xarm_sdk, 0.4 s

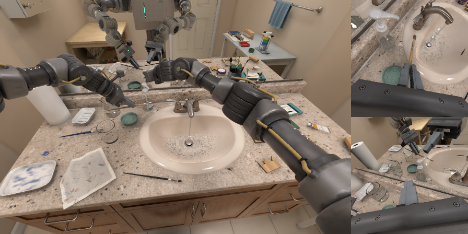R 825 73 1083, 75 47 -47, 53 -85 0, 0. L 708 158 997, 22 -55 -81, -93 -37 0, 6. Base. Head -5 44. Camera 132 -6 1462, 71 -6 -70, -8 -100 0
right.set_servo_cartesian([824.9, 73.1, 1082.7, -179.8, -61.9, 32.0])
right.set_gripper_position(0)
left.set_servo_cartesian([707.6, 157.5, 996.9, 179.9, -36.0, -68.0])
left.set_gripper_position(47)
base.move(0.0, 0.0, 0.0)
head.move(-4.5, 44.5)

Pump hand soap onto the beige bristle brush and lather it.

right.set_servo_cartesian([823.1, 103.7, 1082.6, -179.8, -62.0, 32.0])
right.set_gripper_position(3)
left.set_servo_cartesian([749.2, 186.8, 1019.3, 180.2, -36.7, -68.2])
left.set_gripper_position(0)
